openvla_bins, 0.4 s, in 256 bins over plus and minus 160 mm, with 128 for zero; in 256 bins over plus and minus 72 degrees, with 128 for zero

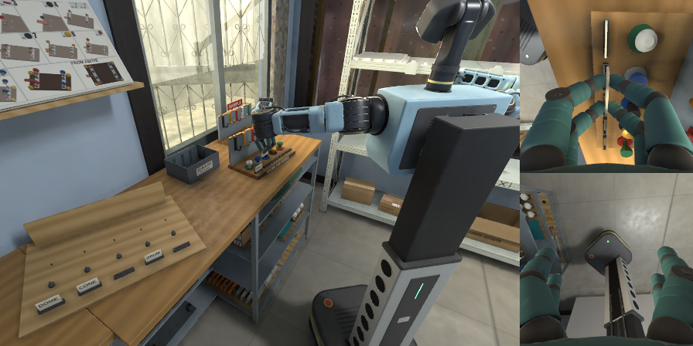R 754 -212 1137, -1 86 52, 83 29 -47, 112, tips 19 -66 131, 19 66 131, -19 66 131, -19 -66 131. L 27 -115 1252, -1 86 52, -80 -32 51, 0, tips 19 8 130, 19 -6 131, -19 -7 131, -19 7 131. Base. Camera 676, 0 -86 -52

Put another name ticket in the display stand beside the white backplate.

128 128 128 128 128 128 255 128 128 128 128 128 128 128 128 128 128 128 128 134 143 145 128 126 127 0 128 128 128 128 128 128 128 128 128 128 128 128 128 128 128
